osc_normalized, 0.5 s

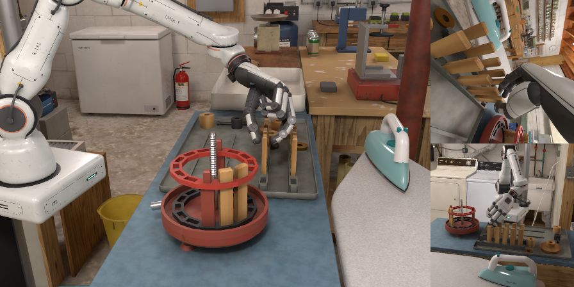R 680 194 128, 11 -60 -79, 98 17 1, 24, tips 21 44 177, 33 89 178, 9 89 178, -14 57 94, -31 55 84. Base. Camera 941 -816 538, -34 86 -38, 93 36 -2

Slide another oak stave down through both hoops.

[-0.001, -0.002, -0.002, 0.000, 0.000, 0.000, 0.85, 0.001, 0.043, 0.000, -0.003, -0.044, 0.001, 0.000, -0.047, 0.001, 0.000, 0.000, 0.000, 0.000, 0.000, 0.000, 0.000, 0.000, 0.000]
